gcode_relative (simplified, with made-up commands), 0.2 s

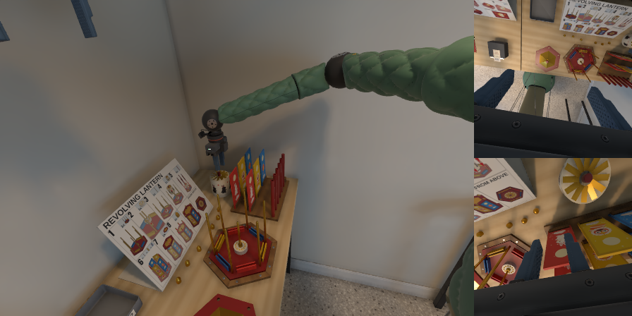R 789 -555 225, -1 1 -100, -3 -100 -1, 34. L 738 -65 746, 0 0 -100, 0 -100 0, 110. Base. Camera 350 162 710, 39 -79 -48, -92 -39 -9

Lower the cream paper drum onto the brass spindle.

T1 G91 G1 X28.3 Y-36.0 Z-11.9 A0.2 B-0.2 C3.3 S33.7
